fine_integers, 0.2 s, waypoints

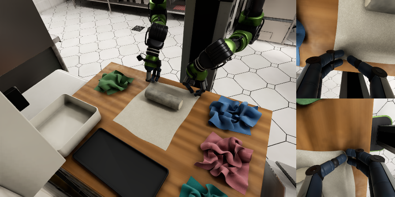R 373 -103 14, -2 0 -100, -100 1 2, 0, tips 0 -7 139, 12 9 142, -12 9 142. L 365 109 14, 0 3 -100, 0 -100 -3, 6, tips 0 12 141, 12 -11 144, -12 -12 144. Base. Camera 960 251 600, -57 -39 -72, -50 87 -7
37349,-10344,1359,22033,-22214,-268,0,0,-671,13912,1152,850,14203,-1152,919,14234,36460,10874,1437,-31067,-10,-39,621,0,1151,14145,1151,-1142,14386,-1152,-1219,14387,0,0,0

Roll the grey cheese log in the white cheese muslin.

37542,-10338,1390,22038,-22223,-213,0,0,310,13568,1151,-15,13983,-1151,3,13896,36444,10688,1434,-31047,-13,-53,0,0,-391,13490,1151,82,13934,-1151,-7,13942,10,-6,-3
